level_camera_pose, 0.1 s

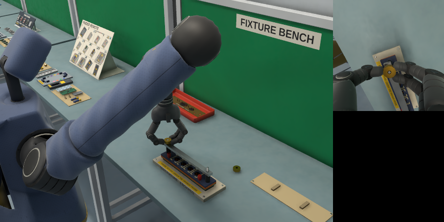R -42 834 1237, -1 100 0, 97 1 24, 20, tips 0 -22 158, 15 20 159, -15 20 159. Base. Camera 927, -3 49 87, 100 5 0
R489708559499600500597501524020t500500500i500500500m500500500 B500500500

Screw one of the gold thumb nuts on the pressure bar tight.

R489708560499600500599501485005t500507497i500494498m500495498
